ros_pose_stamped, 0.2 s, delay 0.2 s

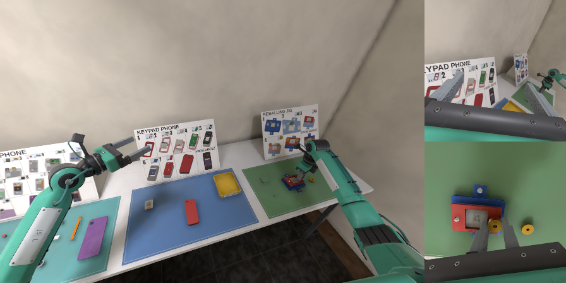R 590 -554 866, 0 -1 -100, 42 -91 1, 24. L 603 195 1167, 68 -73 -7, -72 -68 14, 110. Base. Camera 140 -13 1525, 77 -11 -63, -14 -99 0
right_pose: {position: {x: 0.5901, y: -0.5543, z: 0.8662}, orientation: {x: 0.977, y: 0.214, z: -0.002, w: 0.004}}
right_gripper: {position: 0.0242}
left_pose: {position: {x: 0.6034, y: 0.1951, z: 1.1674}, orientation: {x: 0.690, y: -0.245, z: 0.604, w: 0.315}}
left_gripper: {position: 0.1100}
base: {forward: 0.0000, left: 0.0000, turn_left: 0.000}

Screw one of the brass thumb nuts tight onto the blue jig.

right_pose: {position: {x: 0.5892, y: -0.5508, z: 0.8656}, orientation: {x: 0.939, y: 0.344, z: -0.002, w: 0.003}}
right_gripper: {position: 0.0392}
left_pose: {position: {x: 0.6034, y: 0.1952, z: 1.1674}, orientation: {x: 0.690, y: -0.245, z: 0.605, w: 0.315}}
base: {forward: 0.0000, left: -0.0001, turn_left: 0.000}
